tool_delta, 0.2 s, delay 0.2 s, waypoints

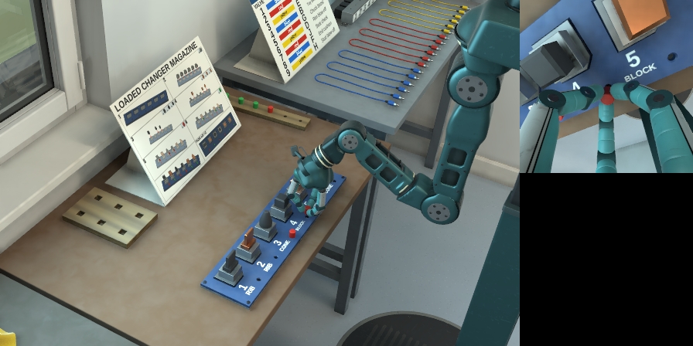R 180 1220 1365, -6 100 -1, 100 6 2, 10, tips 0 -12 151, 12 7 152, -12 7 152. Base. Camera 1264, 3 63 77, 100 -5 0

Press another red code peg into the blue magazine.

R500501518499499500490t500511494i482488488m517488488 B500500500
